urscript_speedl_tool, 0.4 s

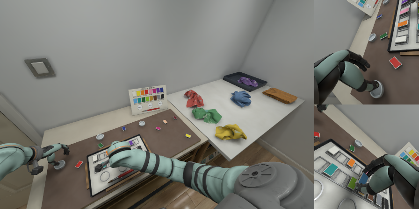R -178 552 291, -11 99 2, -38 -6 92, 27, tips 12 19 105, 18 59 105, 4 59 105. L -422 544 261, 0 100 -2, -16 -2 -99, 37, tips 13 -15 105, 18 -64 106, 4 -65 105. Base. Camera 627, 3 62 79, 100 -4 0

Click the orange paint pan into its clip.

speedl(in_tool([0.208, -0.023, 0.054, -0.01, 0.08, -0.24]), a=5) # right
rq_move(214) # right
set_thumb([0.002, 0.008, -0.003]) # right
set_index([-0.003, -0.004, 0.000]) # right
set_middle([0.000, -0.002, 0.000]) # right
speedl(in_tool([-0.067, 0.026, 0.008, 0.06, 0.00, 0.22]), a=5) # left
rq_move(137) # left
set_thumb([0.000, 0.000, 0.000]) # left
set_index([0.000, 0.000, 0.000]) # left
set_middle([0.000, 0.000, 0.000]) # left
set_base([0.000, 0.000, 0.000])
